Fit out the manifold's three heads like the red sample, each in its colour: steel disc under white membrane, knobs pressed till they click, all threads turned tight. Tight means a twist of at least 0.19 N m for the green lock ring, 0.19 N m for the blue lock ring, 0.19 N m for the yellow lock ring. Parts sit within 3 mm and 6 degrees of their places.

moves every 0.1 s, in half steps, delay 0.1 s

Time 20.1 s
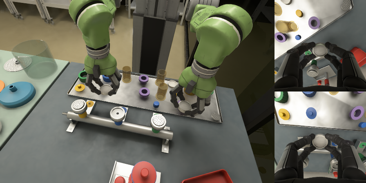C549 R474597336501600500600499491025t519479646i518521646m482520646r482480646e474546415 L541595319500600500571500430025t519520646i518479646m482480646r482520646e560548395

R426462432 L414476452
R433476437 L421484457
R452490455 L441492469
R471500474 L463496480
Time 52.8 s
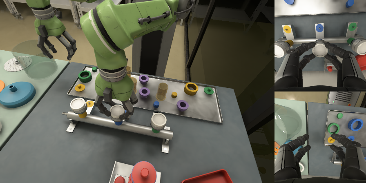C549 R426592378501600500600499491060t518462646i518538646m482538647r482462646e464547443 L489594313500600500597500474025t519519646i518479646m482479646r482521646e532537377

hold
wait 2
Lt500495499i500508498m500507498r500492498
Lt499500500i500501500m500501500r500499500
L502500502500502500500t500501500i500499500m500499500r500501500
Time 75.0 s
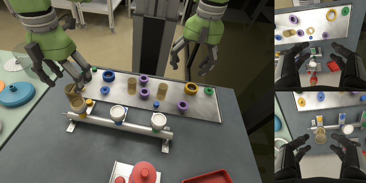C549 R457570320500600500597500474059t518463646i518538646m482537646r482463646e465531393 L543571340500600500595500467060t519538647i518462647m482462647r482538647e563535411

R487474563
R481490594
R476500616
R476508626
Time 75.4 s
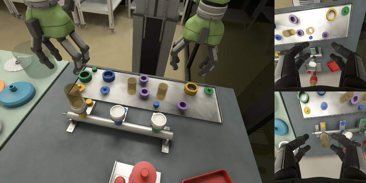C549 R453566337500600499597500474060t519462646i518538646m482537646r482462646e465531409 L543571340500600500595500467060t519538647i518462647m482462647r482538647e563535411

R476512626
R478518618
R479520604
R484520578
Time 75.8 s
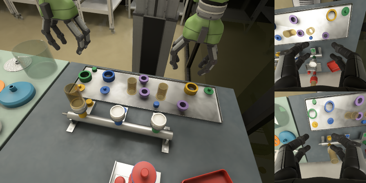C549 R449568359500600499597499474060t519462646i518538646m482537646r482462646e466534427 L543571341500600500595500467060t519538647i518462647m482462647r482538647e563535410

R491516551
R497512526
R498504510502498500500
hold
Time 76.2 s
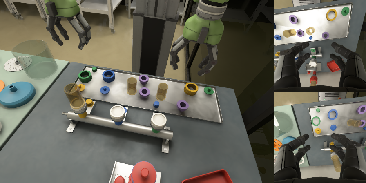C549 R447571368500600500597500474060t519462646i518538646m482537646r482462646e467536437 L543571340500600500595500467060t519538647i518462647m482462647r482538647e562535410

hold
B501499501
B503491509
B507478522
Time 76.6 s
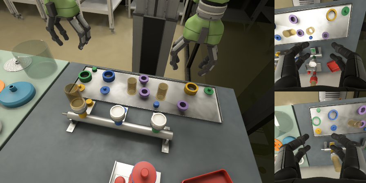C549 R447571368500600500597500475060t519462646i518538646m482537646r482462646e467536437 L544571340500600499595500468060t519538647i518462647m482462647r482538647e562535410

B511468532
B512468532
B508478522
hold
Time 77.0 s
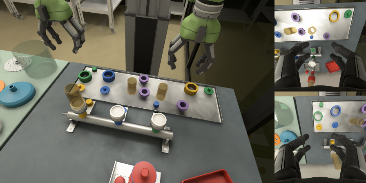C549 R442571360500600500599500483060t519462646i518538646m482537646r482462646e458536431 L540571341500600499597500476060t519538647i518462647m482462647r482538647e555535412

hold
hold
hold
hold
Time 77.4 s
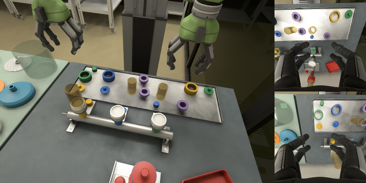C549 R444570360500600500599500484060t519462646i518538646m482537646r482462646e456535431 L542571341500600499597500476060t519538647i518462647m482462647r482538647e554535413

hold
hold
hold
hold
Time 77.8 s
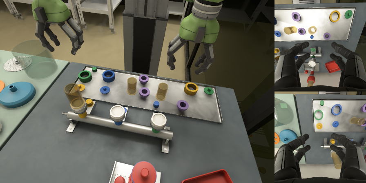C549 R442571360500600500599500484060t519462646i518538646m482537646r482462646e456536430 L540571341500600500597500476060t519538647i518462647m482462647r482538647e554535412

hold
R511512515t500502500i500498500m500498500r500502500 L518508504
R510532529t500505500i500495500m500495500r500505500 L526518501
R514552552 L541528498
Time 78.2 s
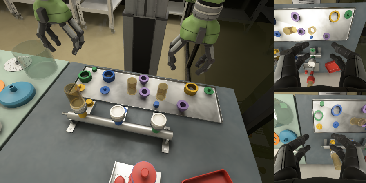C549 R443574362500600500599500484057t519464646i518536646m482536646r482463646e457539433 L544573341500600500597500476060t519538647i518462647m482462647r482538647e554537413

R518560573t500505500i500495500m500495500r500505500e517540577 L556532495
R523568588t500504500i500496500m500496500r500505500 L570536496
R528570594i500495499m500495499r500505499e520532600 L578538498e518516504
R529568596i500498500m500498500r500501500 L582540498
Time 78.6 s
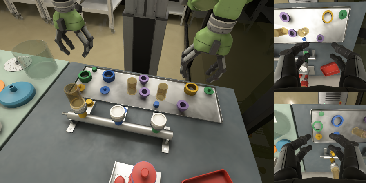C549 R447586376500600500599500484047t519469647i518532646m482531646r482469646e459546446 L555579340500600500597500476060t519538647i518462647m482462647r482538647e557541413

R528566594t500503500i500496500m500496500r500504500 L580542498
R522560580t500501500i500500501m500501501r500500501 L577538495
R516550560 L566534495
R509534537t500499500 L550528496
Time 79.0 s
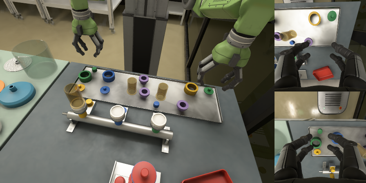C549 R452599394500600500599500484042t519471647i518529646m482529647r482471646e463552467 L571587339499600500597500476060t519538647i518462647m482462647r482538647e560544413

R505518517500502500500 L531524498
R501508506 L514512501
hold
L500498502
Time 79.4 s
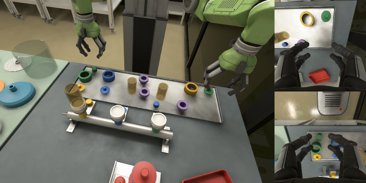C549 R453603398500600500599500483043t519470647i518530647m482530647r482470647e463553473 L577592339500600500597500476060t519538647i518462647m482462647r482538647e562546413

R500498502
R500504502t500503500i500497500m500497500r500503500
R498530502t500505500i500495500m500494500r500505500
R496560501i500495500r500505500
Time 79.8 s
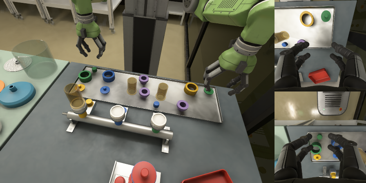C549 R453605398500600500599500483039t519473646i518528647m482528647r482472647e463554473 L577592339500600499597500476060t519538647i518462647m482462647r482538647e562547413

R494580501t500505500i500495500m500494500r500505500
R496584501500500500500t500505500i500495500m500494500r500505500
R498564502t500505500i500495500m500494500r500505500
R500536502t500505500i500495500m500494500r500505500
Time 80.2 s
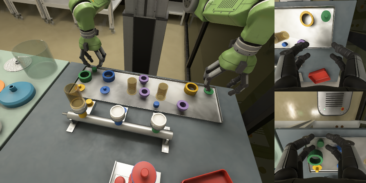C549 R452620397500600501599500483029t519478646i518523647m482522647r482477647e464558473 L577592339500600499597500476060t519538647i518462647m482462647r482538647e562547413

R502514502t500505500i500495500m500494500r500505500
Rt500505500i500495500m500494500r500505500
R500500502t500505500i500495500m500500499r500500499
Rt500505500i500495500m500500499r500500499
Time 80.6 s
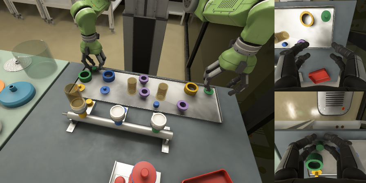C549 R452623397500600500599500483017t519484646i518517647m482518648r482480647e464560473 L577592339500600499597500476060t519538647i518462647m482462647r482538647e562547413

Rt500505500i500495500
Rt500505500i500494500
Rt500505500i500494500
Rt500505500i500494500
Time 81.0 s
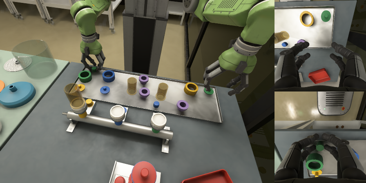C549 R452623397500600500599500483005t519490646i518511647m482519647r482480646e464560473 L577592339500600499597500476060t519538647i518462647m482462647r482538647e562547413

Rt500505500i500494500
Rt500501499i500497498m500496499r500503499
Rt500504497i500492495m500491497r500509497
Ri500493496r500508498
Rt500501499i500497498m500495498r500505499
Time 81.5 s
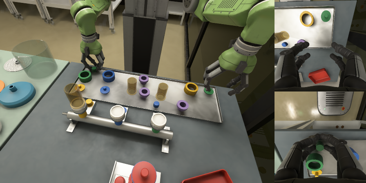C549 R452623397500600500599500483000t519494646i518506646m482517646r482481646e464560473 L577592339500600499597500476060t519538647i518462647m482462647r482538647e562547413

R500496502m500496499r500504499
R500486502
R502476500i500497499
R510466492
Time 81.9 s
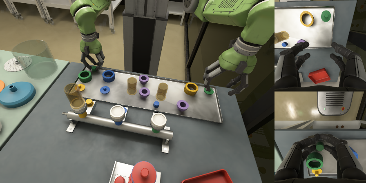C549 R452621397500600500599500483000t519493646i518506645m482517646r482480646e464559473 L577592339500600499597500476060t519538647i518462647m482462647r482538647e562547413

R522460480
R541458457
R560458439
R575460425
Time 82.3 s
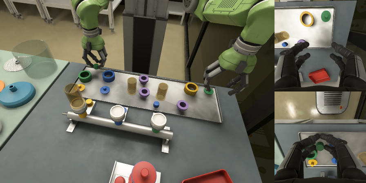C549 R458613391500600500599500483000t519493646i518506646m482517646r482480646e461559469 L577592339500600499597500476060t519538647i518462647m482462647r482538647e562547413

R580460417
R583464415
R582466417
R582470419
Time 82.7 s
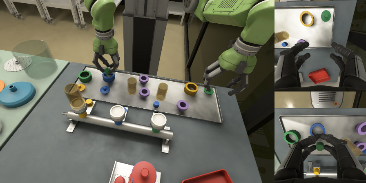C549 R477605372499600501599501483000t519493646i518506646m482517646r482480646e462558445 L577592338500600499597500476060t519538647i518462647m482462647r482538647e562547413

R582476419
R582484417
R580488417
R580494417
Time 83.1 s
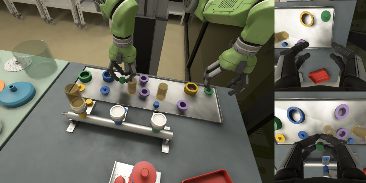C549 R495601354499600501599501483000t519493646i518506646m482517646r482480646e470555425 L577592339500600499597500476060t519538647i518462647m482462647r482538647e562547413

R580500417
R580506417
R578508418
R575510422
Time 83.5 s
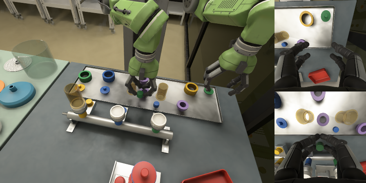C549 R510602339499600501599501483000t519493646i518506646m482517646r482480646e479550410 L577592339500600499597500476060t519538647i518462647m482462647r482538647e562547413

R568512428
R549514449
R529514469
R509514486
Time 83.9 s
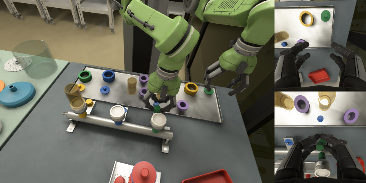C549 R524605326499600501599501483000t519493646i518506646m482517646r482480646e489539395 L577592338500600499597500476060t519538647i518462647m482462647r482538647e562547413

R499510496
hold
hold
hold
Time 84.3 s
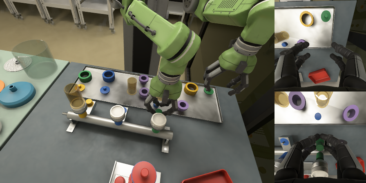C549 R525606324500600500599500483000t519493646i518506646m482517646r482480646e490537393 L577592339500600499597500476060t519538647i518462647m482462647r482538647e562547413

hold
hold
hold
R495498505
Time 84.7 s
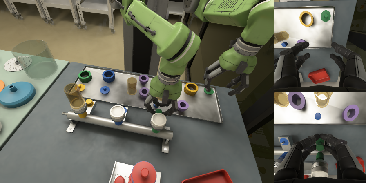C549 R525606324500600500599500483000t519493646i518506646m482517646r482480646e490538393 L577592339500600499597500476060t519538647i518462647m482462647r482538647e562547413

hold
hold
R498498502
hold
hold
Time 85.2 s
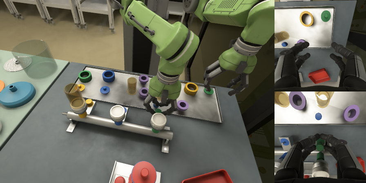C549 R524607324500600500599500483000t519493646i518506646m482517646r482480646e490538393 L577592339500600499597500476060t519538647i518462647m482462647r482538647e562547413

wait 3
R500506502
R500512500
R500514502
R500512502
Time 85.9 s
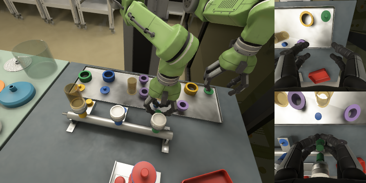C549 R524608324500600500599500483000t519493646i518506646m482517646r482480646e490538393 L577592339500600499597500476060t519538647i518462647m482462647r482538647e562547413

R500510502
R498506502
R497502504
hold
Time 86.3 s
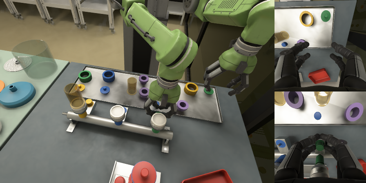C549 R525610324500600500599500483000t519493646i518506646m482517646r482480646e490538392 L577592339500600499597500476060t519538647i518462647m482462647r482538647e562547413

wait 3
Ri500498499
Rt500496500i500503500m500499499r500502499
Rt500488501i500512501m500504500r500498500
Rt500484501i500517501m500507500r500495500
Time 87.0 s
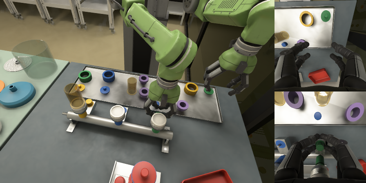C549 R524611324500600500599500483004t519489646i518509646m482519646r482480646e490538393 L577592339500600499597500476060t519538647i518462647m482462647r482538647e562547413

Rt500486501i500515501
R497496504
R497488504t500497500
R497482504
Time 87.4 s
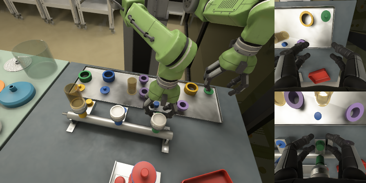C549 R524610324500600500599500483032t519476647i518523647m482524646r482476646e490538393 L577592339500600499597500476060t519538647i518462647m482462647r482538647e562547413

R499476504
R499474506
R497482505
hold
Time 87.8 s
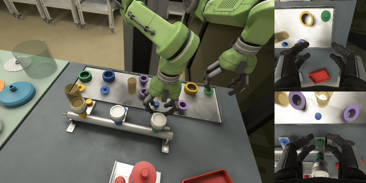C549 R524606324500600500599500483033t519475647i518524647m482525646r482476646e490538393 L577592339500600499597500476060t519538647i518462647m482462647r482538647e562547413

hold
hold
Rt500503500i500497500m500498500r500502500
R499498504500498500500t500505500i500494500m500495500r500504500
Rt500505500
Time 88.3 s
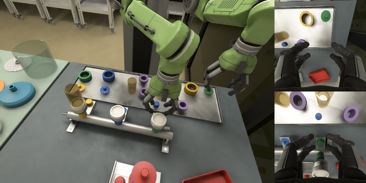C549 R524606324500600500599500483030t519477647i518523647m482524646r482476646e490538393 L577592339500600499597500476060t519538647i518462647m482462647r482538647e562547413

Rt500505500i500494500m500495500r500504500
R498498502t500505500i500494500m500495500r500504500
Rt500505500i500494500m500495500r500504500
R498500502t500505500i500494500m500495500r500504500
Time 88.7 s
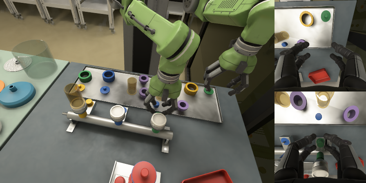C549 R524606324500600500599500484015t519484647i518515647m482517646r482482646e490538393 L577592339500600499597500476060t519538647i518462647m482462647r482538647e562547413

Rt500505500i500494500m500495500r500504500
Rt500505500i500494500m500495500r500504500
Rt500505500i500494500m500495500r500504500
R497506504t500505500i500494500m500495500r500504500
